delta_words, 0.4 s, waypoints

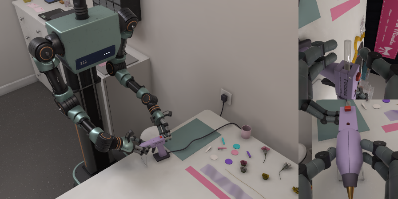R -89 1169 1197, 78 50 37, 43 0 -90, 34, tips 0 -25 145, 12 26 146, -12 27 146. L 29 1169 1258, 38 40 -83, 15 -91 -38, 34, tips 0 26 146, 12 -25 146, -12 -26 147. Camera 2030, -3 59 80, 100 6 0

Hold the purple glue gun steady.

R right 0 tipaway 0 close 15t500512497i500491498m500491498 L right 8 away 4 tipaway 0 open 2t500501500i500499500m500499500
